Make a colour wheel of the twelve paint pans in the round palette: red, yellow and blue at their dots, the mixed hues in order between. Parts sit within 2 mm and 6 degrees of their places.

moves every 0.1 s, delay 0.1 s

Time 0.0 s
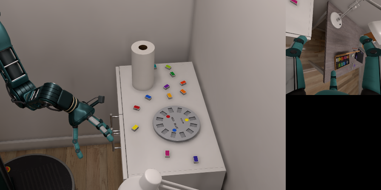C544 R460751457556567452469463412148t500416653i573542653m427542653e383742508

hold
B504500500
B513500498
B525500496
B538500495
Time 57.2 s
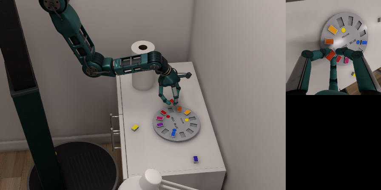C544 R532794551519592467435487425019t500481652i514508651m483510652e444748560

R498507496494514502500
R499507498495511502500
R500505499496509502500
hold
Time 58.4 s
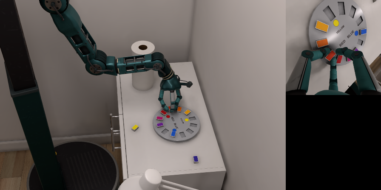C544 R531802548505589455419477446019t500481652i514508651m483510652e447747563

Rt500498500i501501500m499501500
Rt500498500i502501500m498501500
Rt500497500i503502500m498501500
Rt500497500m498501500
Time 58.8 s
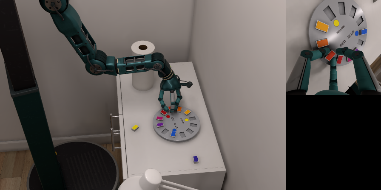C544 R531802548505589455419477446023t500479652i515509651m482511652e447747563

Rt500497500m498501500
Rt500497500m498501500
Rm498501500
Rm498501500
Rt500499501
hold
R500499500
R500492500
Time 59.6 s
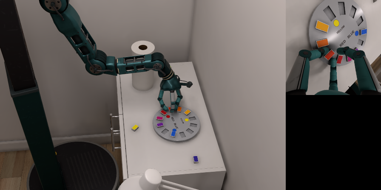C544 R531801548505589455419477446028t500476652i517510651m479512652e447747563

R500483502500499501500i501500500
R503477512499497505500i503502501
R506475525498495510500
R509475539498493514500i503502501
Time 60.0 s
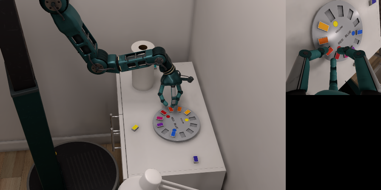C544 R531793553501589454424471443030t500476652i519511652m479512652e452745565

R511477548499491515500
R510481553499489514500
R508486554500488512500
R506490556501489509500i501501500
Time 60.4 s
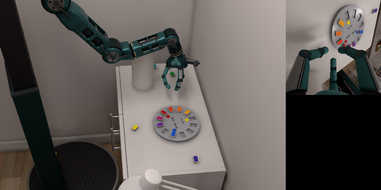C544 R535785572491587451438457434032t500476652i520512652m479512652e463738572

R504495556501490506500
R501500556500491502500
R499504556501492498500
R496508556501494493500
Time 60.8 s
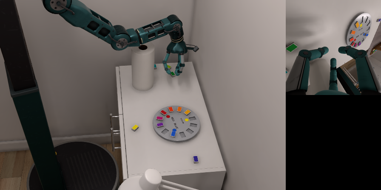C544 R536784599493586450452453425032t500476652i521512652m479512652e471728587

R493511555501495490500
R490516553501494487500
R489518552501494485500
R487520547501494485500
